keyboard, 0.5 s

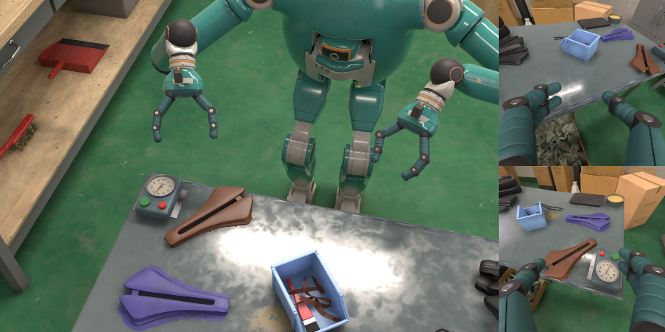R -162 911 898, 4 59 -81, -100 0 -5, 110, tips 0 -64 145, 12 63 147, -12 63 147. L 300 941 823, -52 58 -63, -77 0 64, 60, tips 0 39 146, 12 -38 147, -12 -38 147. Camera 1089, -1 75 66, 100 2 0

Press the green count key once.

esc
